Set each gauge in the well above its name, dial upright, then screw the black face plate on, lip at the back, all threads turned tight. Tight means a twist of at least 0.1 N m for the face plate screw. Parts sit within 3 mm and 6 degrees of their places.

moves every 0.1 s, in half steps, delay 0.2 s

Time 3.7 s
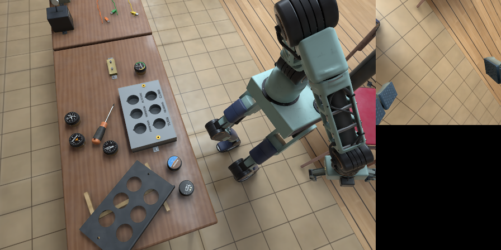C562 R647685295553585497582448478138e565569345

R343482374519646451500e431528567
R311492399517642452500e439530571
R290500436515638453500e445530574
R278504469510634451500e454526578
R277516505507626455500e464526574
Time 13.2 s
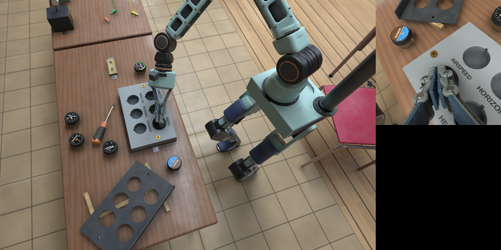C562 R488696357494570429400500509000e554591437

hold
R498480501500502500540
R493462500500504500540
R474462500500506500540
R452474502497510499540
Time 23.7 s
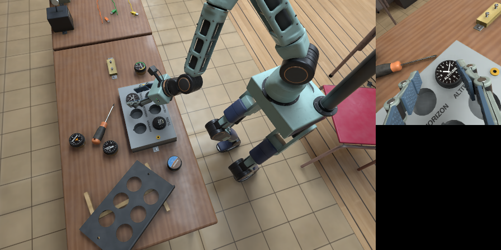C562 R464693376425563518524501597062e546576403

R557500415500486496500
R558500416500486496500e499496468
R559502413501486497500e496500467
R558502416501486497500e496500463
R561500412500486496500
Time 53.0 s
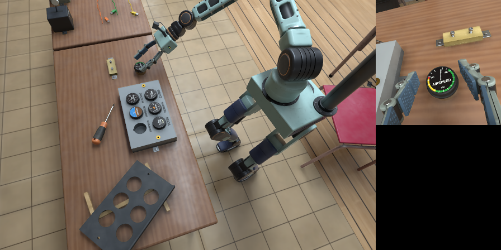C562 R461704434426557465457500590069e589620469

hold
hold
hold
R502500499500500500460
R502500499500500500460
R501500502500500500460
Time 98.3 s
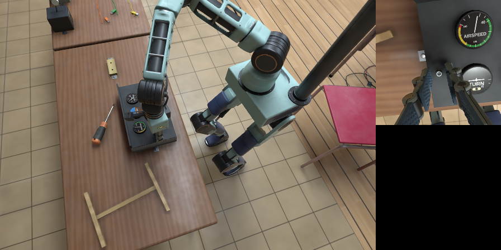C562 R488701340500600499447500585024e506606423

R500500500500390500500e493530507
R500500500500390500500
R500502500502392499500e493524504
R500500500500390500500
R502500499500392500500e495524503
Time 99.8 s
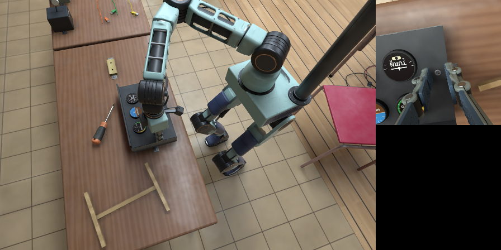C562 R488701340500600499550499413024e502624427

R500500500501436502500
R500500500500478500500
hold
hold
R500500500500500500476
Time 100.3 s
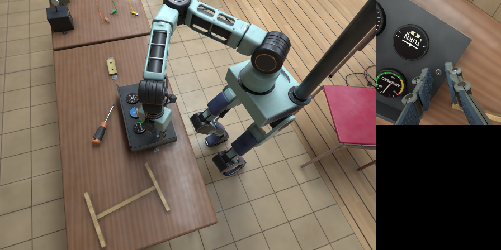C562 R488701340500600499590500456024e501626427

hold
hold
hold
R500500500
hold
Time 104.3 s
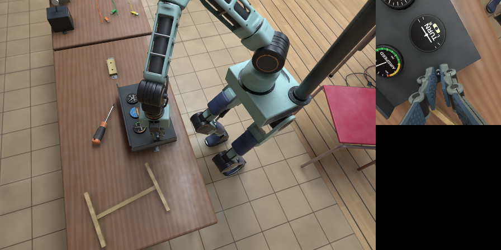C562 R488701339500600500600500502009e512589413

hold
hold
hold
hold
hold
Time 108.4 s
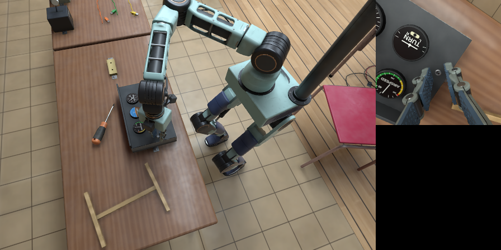C562 R488701340500600499590500457019e501627427

hold
hold
hold
hold
R500500500500546500500e500498500
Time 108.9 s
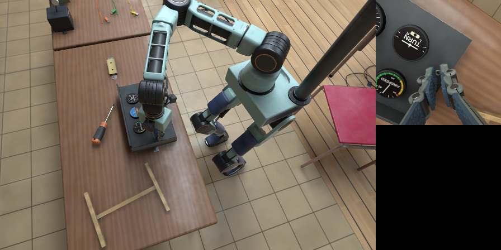C562 R488701340500600500590500456009e501627427

R500500500500594500500e500494496
R500500500500608500500
R500500500500608500500e502486499
R500500500500608500500
R502500499500610500500e502486499
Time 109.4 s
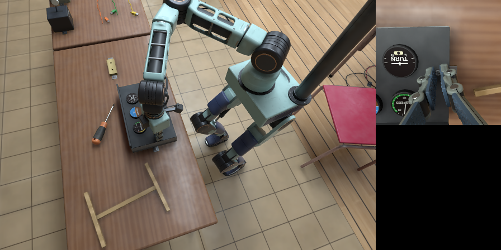C562 R488701340500600500545500411009e501625427

R502500499500610500500
R502500499500610500500e502484496
R502500499500608500500
R502500499500610500500e503484498
R501500497500610500500
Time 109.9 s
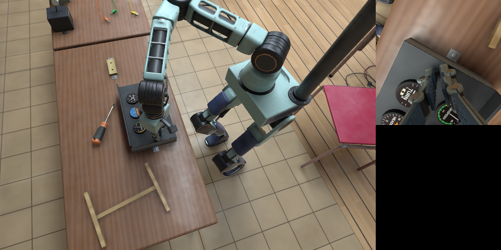C562 R488701340500600500446500416009e502621426

R501500497498610501500e504480500
R501500497498608501500
R501500497500610500500e504480495
R501500497500608500500
R501500497498608501500e506478494
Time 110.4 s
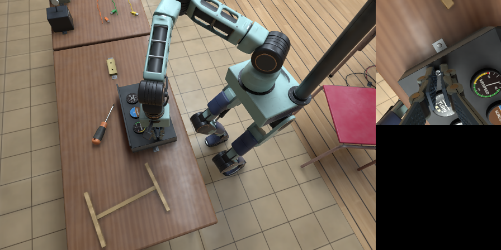C562 R488701340500600500400500504009e503615425

R499500498498610501500
R499500498498610501500e506474491
R499500498500610500500
R499500498500608500500e507474489
R499500498500608500500
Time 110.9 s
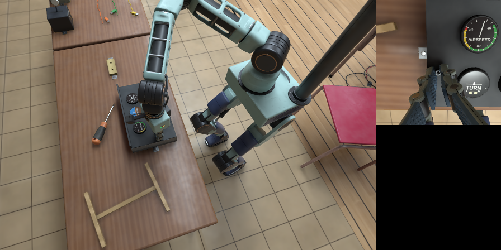C562 R488701340500600500453500588009e505609423

R499500498500610500500e509472487
R499500498500610500500
R499500498500608500500e509470485
R499500498500608500500e509472485
R499500498500610500500
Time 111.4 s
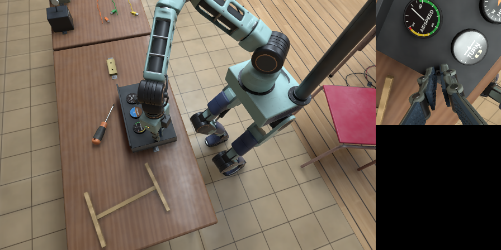C562 R488701340500600499551500586009e507600420

R499500498500608500500e513466480
R500498500500602500500
R500498500500564500500e509482487
R500498500500522500500
hold
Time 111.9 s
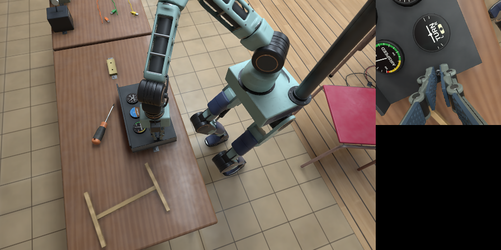C562 R488701340500600499600500506009e511591415

hold
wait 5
R500496500500500500515
hold
hold
hold
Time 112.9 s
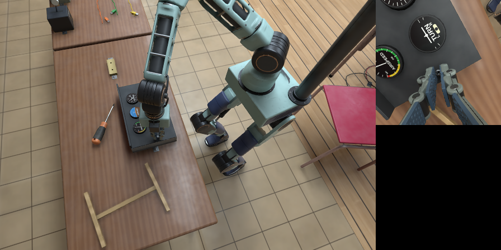C562 R488701340500600499600500502009e511591415

hold
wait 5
R500502500
hold
R502502499
hold
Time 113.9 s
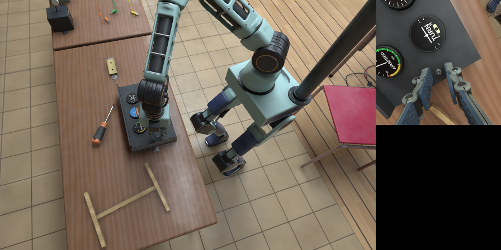C562 R488701340500600499600500502024e511591415

hold
R500500500500454500500
R500500500500408500500e486530518
R498498501500392500500
R498498501500390500500e487536520
R500500500501390502500
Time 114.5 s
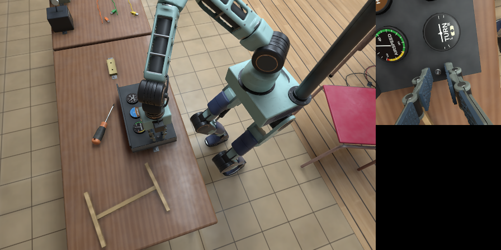C562 R488701339500600499590500544024e510594417

R500500500500390500500e488534515
R502500499500392500500
R500500500500390500500e490534514
R500500500500392500500
R498500501500392500500e491530513
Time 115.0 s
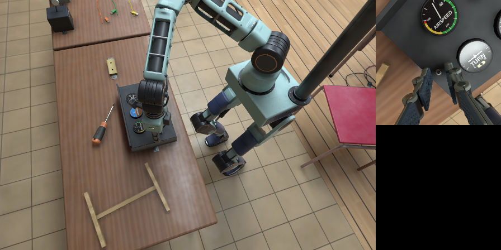C562 R488701340500600500506500600024e507603421

R500500500500392500500
R500502500500390500500e493528507
R500500500500390500500
R500500500500390500500e493526504
R502500499500392500500
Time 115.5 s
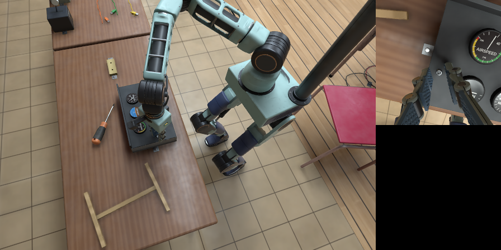C562 R488701340500600500418500557024e504611424

R500500500500390500500e494524506
R500500500500392500500
R500502500500390500500e495524503
R500500500500390500500
R498500501500392500500e497522502
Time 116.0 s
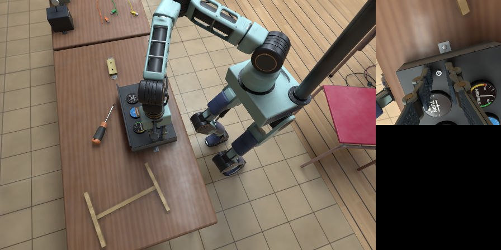C562 R488701340500600500409500458024e503617426

R500500500500390500500
R500500500500390500500e497520502
R500500500500392500500
R500502500500390500500e496518498
R500500500500390500500
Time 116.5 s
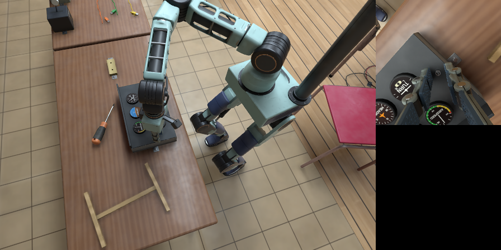C562 R488701340500600499490499401024e502623427

R500502500500390500500e497518499
R500502500500390500500
R500502500500398500500e498512501
R500502500500436500500
hold
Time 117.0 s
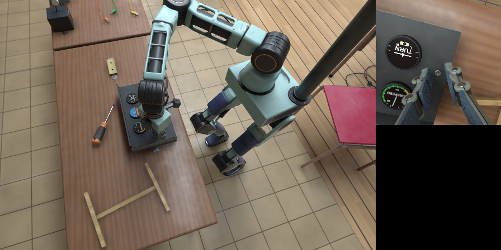C562 R488701340500600500580500440024e501627427

hold
R500502500500500500500
hold
R500502500500500500490
R500502500500500500490
R500502500500500500490
R500500500500502500483
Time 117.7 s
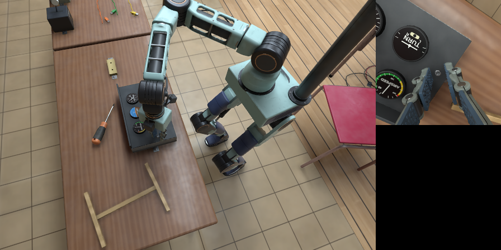C562 R488701340500600500590500456024e501628427

hold
R502500499500500500500
hold
hold
hold
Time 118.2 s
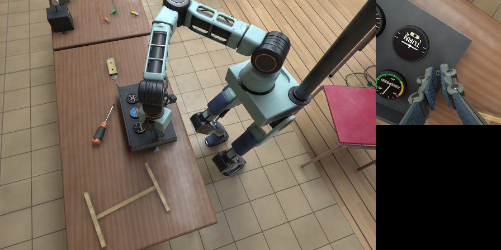C562 R488701340500600500590500456010e501628427

hold
R502500499500546500500e500500500
R502500499500592500500
R502500499500608500500e501488497
R502500499500608500500
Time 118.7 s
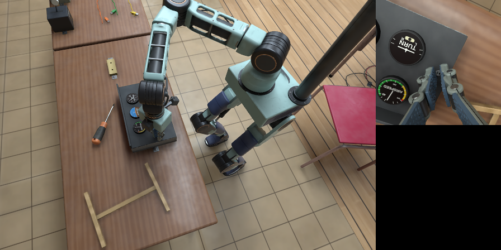C562 R488701340500600500577500436009e501628427

R502500499500610500500e502486499
R502500499500610500500
R502500499500608500500e503486501
R502500499500608500500
R502500499500608500500e502484496
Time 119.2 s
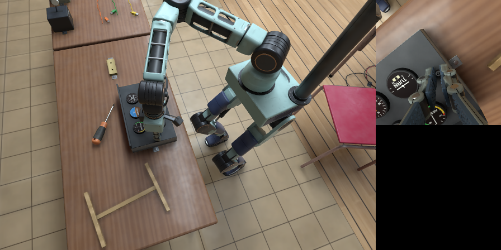C562 R488701340500600500484500401009e502623427

R502500499500608500500
R502500499500612500500e502482496
R502500499500610500500
R502500499500608500500e503482493
R502500499500608500500
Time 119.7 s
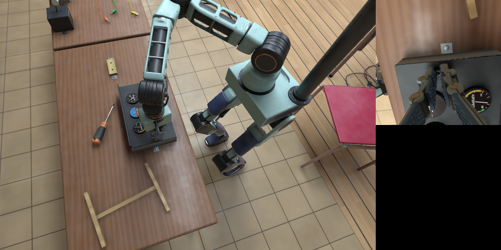C562 R488701340500600500407500464009e503619426

R502500499500610500500e504480495
R502500499500612500500
R502500499500610500500e505476492
R502500499500610500500
R502500499500610500500e506476491
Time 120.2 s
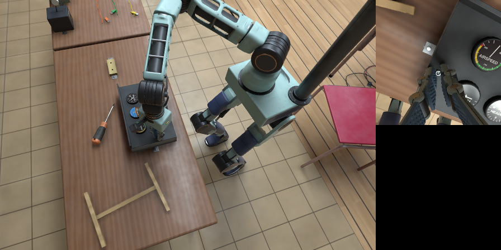C562 R488701340500600500421500561009e504613425

R502500499500610500500
R502500499500610500500e507472489
R502500499500610500500
R502500499500612500500e509472487
R502500499500612500500
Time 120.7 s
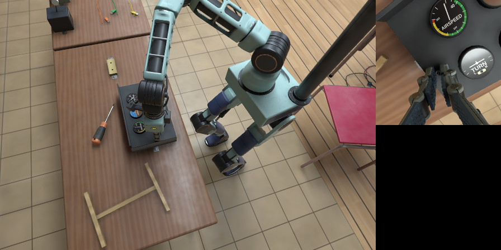C562 R488701340500600500511500599009e506605422

R502500499500612500500e511470484
R502500499500610500500
R501500497500610500500e512468481
R501500497500604500500
R501500497500564500500
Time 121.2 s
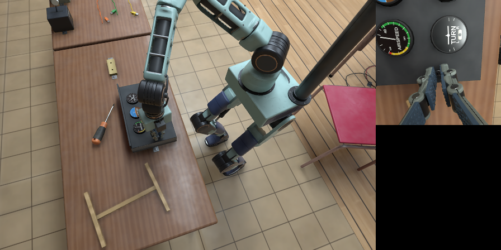C562 R488701340500600500592500540009e509597418

hold
hold
hold
R501500497500500500514
hold
hold
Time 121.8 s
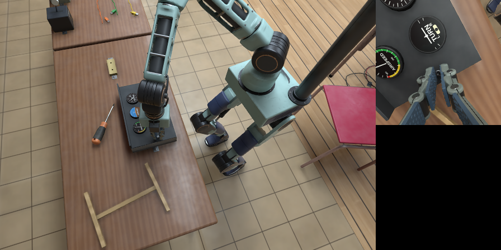C562 R488701340500600500600500502009e511592416

hold
R498502501500498500500
hold
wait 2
R498502501500454500500e491520513
R498502501500406500500
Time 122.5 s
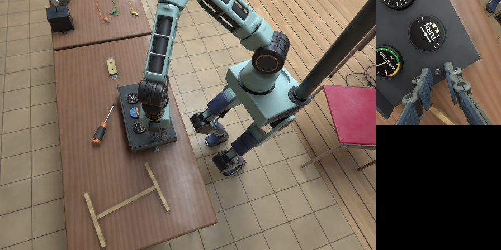C562 R488701339500600500600500502023e511592415

R499500503500390500500e485536521
R500500500500390500500
R500500500500390500500e488534515
R500500500500392500500
R500500500500392500500e490532514
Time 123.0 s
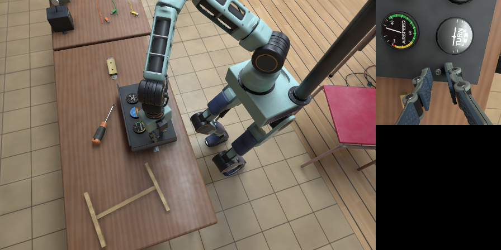C562 R488701340500600500571500570023e508599420

R500500500500390500500
R500500500500390500500e492528510
R500500500500390500500e492532510
R500500500500390500500
R500500500500392500500e494526509
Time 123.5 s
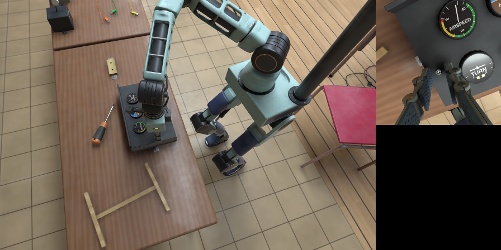C562 R488701340500600500476500597023e505607423

R500500500500390500500
R500502500500390500500e493526504
R500500500500390500500
R500500500500390500500e495524508
R500500500500390500500
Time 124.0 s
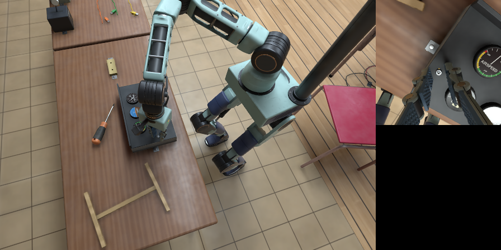C562 R488701340500600500404500529023e503615425

R500502500500390500500e496522505
R500500500500390500500
R500500500500392500500e497520502
R500500500500392500500
R500500500500392500500e498520504
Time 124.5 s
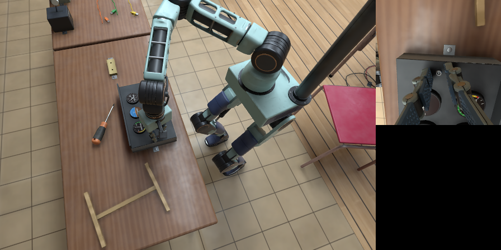C562 R488701340500600500427500432023e502620426

R500500500500392500500
R500502500502390499500e496516498
R499502498500392500500
R499502498500392500500e497516499
R500502500500392500500
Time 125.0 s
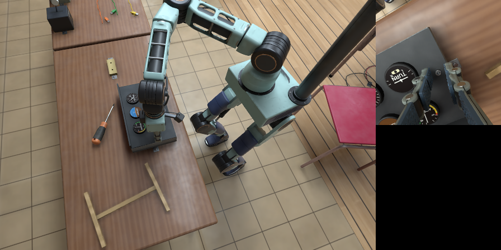C562 R488701340500600500521500402023e502625427

R500502500500398500500e498514501
R500502500500438500500
R500502500500478500500
hold
hold
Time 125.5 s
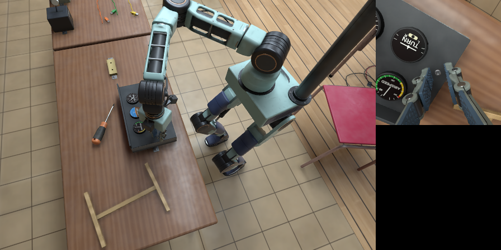C562 R488701340500600500589500455023e501628427

R500502500500502500490
R500502500500502500490
R500502500500502500490
R500502500500500500487
hold
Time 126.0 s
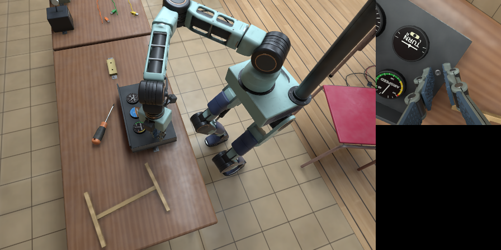C562 R488701340500600500590500456013e501628427

hold
hold
hold
hold
hold
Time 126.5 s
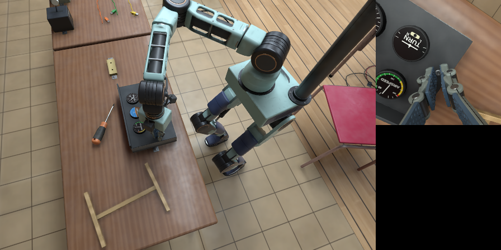C562 R488701340500600500590500456009e501628427

R502500499500544500500e500498500
R502500499500588500500
R502500499500604500500e501490497
R502500499500604500500
R502500499500604500500e502488499
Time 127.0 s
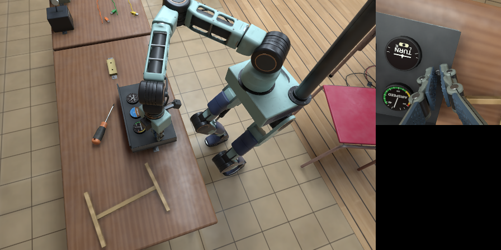C562 R488701340500600500564500423009e501627427

R502500499500606500500
R502500499500606500500e502486499
R502500499500606500500
R502500499500606500500e501484494
R502500499500606500500
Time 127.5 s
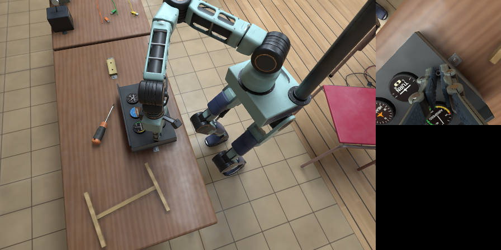C562 R488701340500600500472500404009e502624427

R502500499500606500500e502484496
R502500499500604500500
R502500499500604500500e502484496
R502500499500604500500
R502500499500606500500e504480495
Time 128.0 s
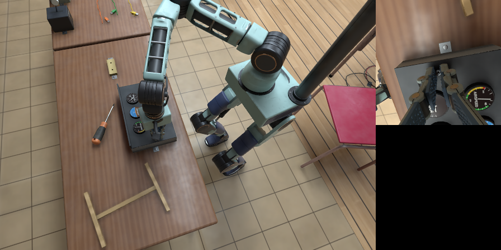C562 R488701340500600500404500470009e503619426

R502500499500606500500
R502502499500604500500e504480495
R502502499500606500500
R502502499500606500500e505478492
R502502499500606500500
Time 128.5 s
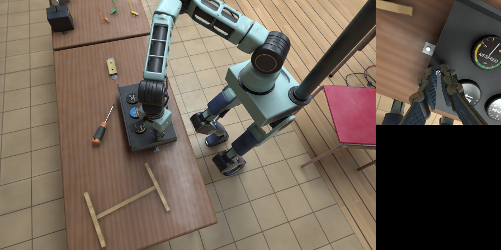C562 R488701340500600500422500563009e504614425

R502502499500606500500e505478492
R502502499500604500500
R502502499500606500500e508474490
R502502499500606500500
R502502499500606500500e507474489
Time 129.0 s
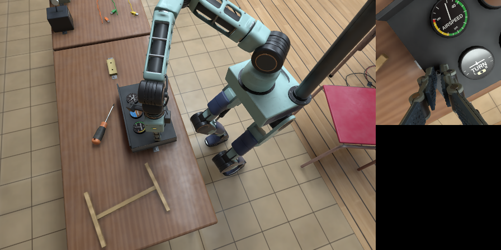C562 R488701340500600500509500600009e505607423

R500502500500606500500
R500502500500606500500e509474487
R500502500500600500500
R500502500500562500500
hold
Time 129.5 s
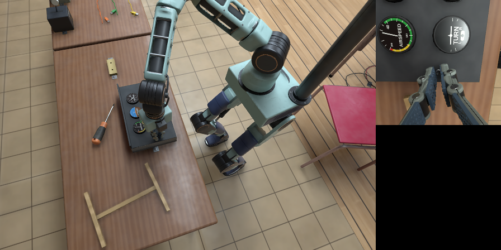C562 R488701340499600500588501547009e508599420

hold
hold
R500502500500502500515
hold
hold
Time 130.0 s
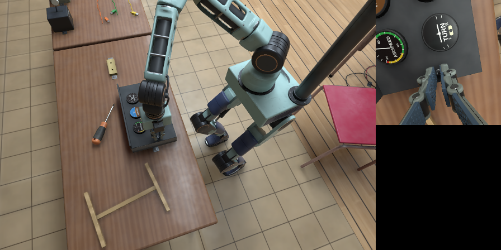C562 R488701340499600500595501531009e509596418

hold
hold
hold
R500502500502452499500e492520510
R500502500502406499500
R500504500499392498500e487536517
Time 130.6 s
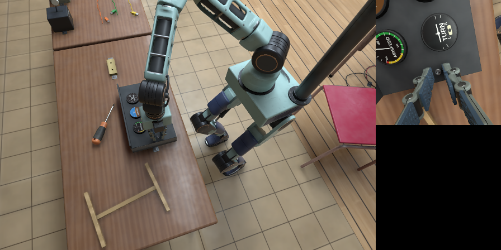C562 R488701340499600500594501534023e509596418

R498504501500398500500
R498504501500434500500
R497504499500476500500
hold
hold
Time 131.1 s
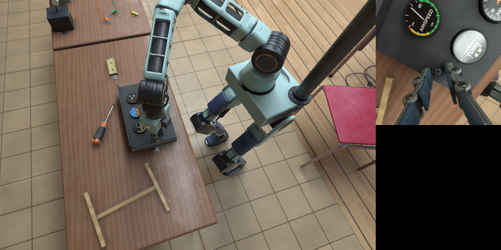C562 R488701340500600500542500591024e506603421

R498504501500500500490
R498504501500500500490
R498504501500500500490
R500504500500500500484
R500502500
hold
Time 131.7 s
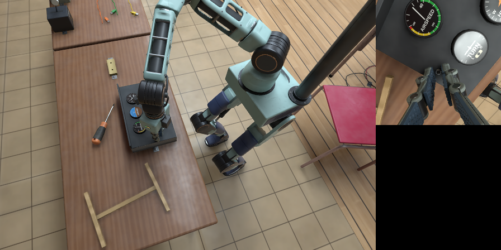C562 R488701340500600500542500591014e506603421

hold
hold
hold
hold
R497502499500544500500e502494496
